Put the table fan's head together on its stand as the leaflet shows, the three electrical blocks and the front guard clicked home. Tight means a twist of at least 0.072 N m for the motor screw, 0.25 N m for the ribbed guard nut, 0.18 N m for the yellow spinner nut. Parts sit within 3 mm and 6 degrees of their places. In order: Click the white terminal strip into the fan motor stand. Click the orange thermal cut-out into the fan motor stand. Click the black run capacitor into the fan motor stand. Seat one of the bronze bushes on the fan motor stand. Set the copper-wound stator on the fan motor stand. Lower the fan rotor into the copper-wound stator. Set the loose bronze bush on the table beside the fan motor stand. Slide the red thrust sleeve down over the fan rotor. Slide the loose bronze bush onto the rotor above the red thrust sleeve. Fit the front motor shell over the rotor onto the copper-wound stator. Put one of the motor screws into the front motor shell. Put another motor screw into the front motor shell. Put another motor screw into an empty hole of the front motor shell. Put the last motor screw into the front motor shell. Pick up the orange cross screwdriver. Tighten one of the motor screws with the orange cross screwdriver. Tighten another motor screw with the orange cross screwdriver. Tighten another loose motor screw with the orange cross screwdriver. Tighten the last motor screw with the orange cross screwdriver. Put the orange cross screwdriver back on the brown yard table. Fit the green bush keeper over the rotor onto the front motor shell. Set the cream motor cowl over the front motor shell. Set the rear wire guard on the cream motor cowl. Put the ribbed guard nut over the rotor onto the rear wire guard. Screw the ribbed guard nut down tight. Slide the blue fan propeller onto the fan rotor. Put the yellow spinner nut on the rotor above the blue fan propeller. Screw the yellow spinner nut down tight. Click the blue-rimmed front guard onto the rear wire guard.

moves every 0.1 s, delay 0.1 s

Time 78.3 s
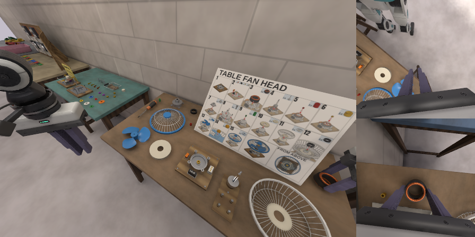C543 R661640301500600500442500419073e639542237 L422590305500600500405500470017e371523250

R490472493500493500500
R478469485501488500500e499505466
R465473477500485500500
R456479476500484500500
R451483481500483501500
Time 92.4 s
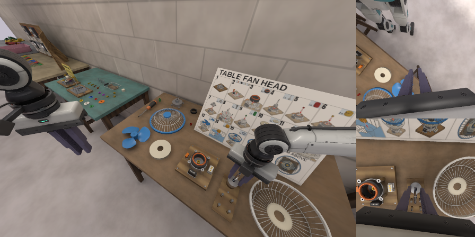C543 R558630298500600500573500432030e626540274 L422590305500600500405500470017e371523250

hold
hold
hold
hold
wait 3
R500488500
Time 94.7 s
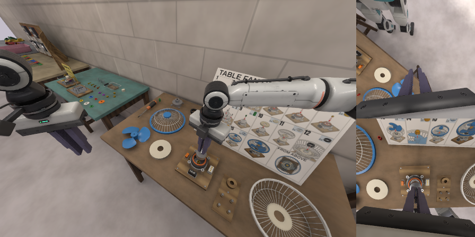C543 R525613320500600500573500432009e596533299 L422590305500600500405500470017e371523250

hold
hold
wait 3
R500506500
R500514500
R500519500
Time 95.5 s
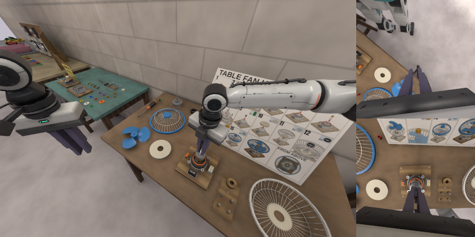C543 R525615320500600500573500432009e596534299 L422590305500600500405500470017e371523250

R500520500
R500516500
R500510500
R500504499
R500501499
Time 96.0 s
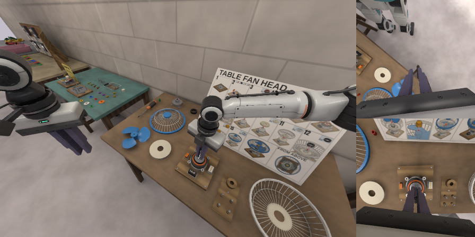C543 R525624320500600500573500432009e595539299 L422590305500600500405500470017e370523250

hold
hold
R500503500
R500506500
R500505500
hold
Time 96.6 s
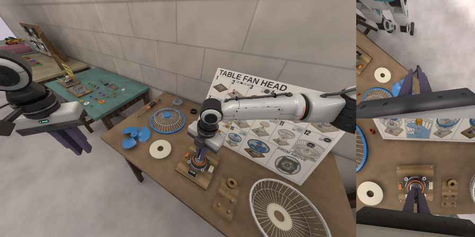C543 R525626320500600500573500432009e594540300 L422590305500600500405500470017e371523250

hold
R500500500
R500500500500500500510
hold
hold
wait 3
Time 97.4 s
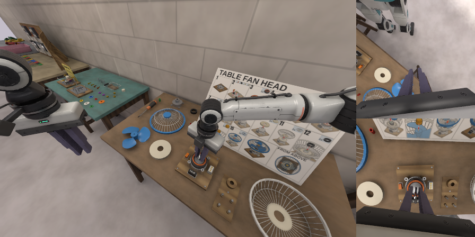C543 R525626320500600500573500432019e594540300 L422590305500600500405500470017e371523250

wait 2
R500485500
R500468500e503481498
R500456500e503475497
R501453500500501500500e503476496
R508460498500504500500
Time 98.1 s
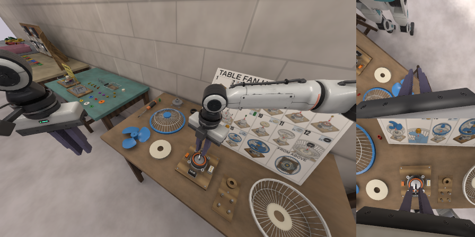C543 R525611320500600500573500432019e596533299 L422590305500600500405500470017e371523250

R517470495500508500513
R532485491499512500500
R544498488499516500500
R550505486500517500500
R550508485500517499500e539505465
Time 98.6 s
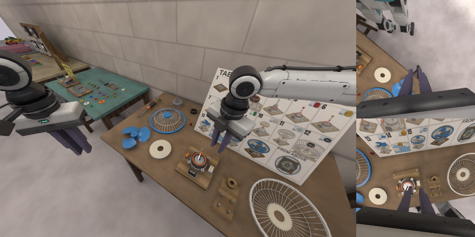C543 R543602315499600501555501416032e613529286 L422590305500600500405500470017e370523250

R550508485499517499500e536505462
R550508485499517500500e534509458
R550507484500516500500e530509455
R550507483500516499500
R549506484499517500500
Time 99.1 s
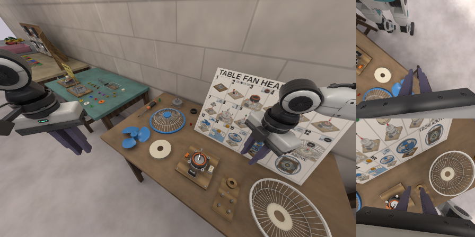C543 R568605308499600501529501404032e629532268 L422590305500600500405500470017e370523250

R549506484499517502500
R550506484499517503500
R549506485499517504500
R549506486500517504500
R549506488500517504500
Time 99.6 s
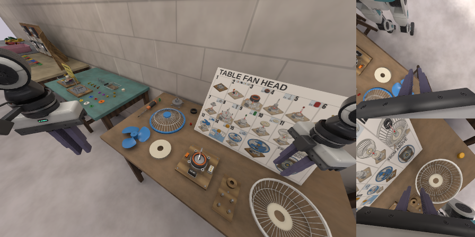C543 R595608300493600500496500400032e639540238 L422589305500600500405500470017e370523250

R550506490501517504500
R550507492501516504500
R551507494501516504500
R551507497501517504500e496508482
R551509502502517504500
